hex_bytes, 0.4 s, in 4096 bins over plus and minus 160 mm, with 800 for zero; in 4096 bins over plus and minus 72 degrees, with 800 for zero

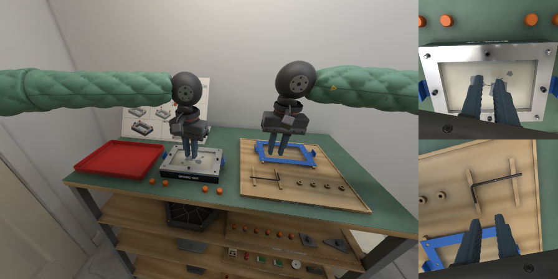R 209 276 392, 0 100 0, -99 0 17, 20. L -61 301 411, 0 100 0, -91 0 41, 16. Base. Camera 379, 0 51 86, 100 0 0

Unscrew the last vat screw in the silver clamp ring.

800800800800800800D2172784F7F780980AC8DDB6800800800
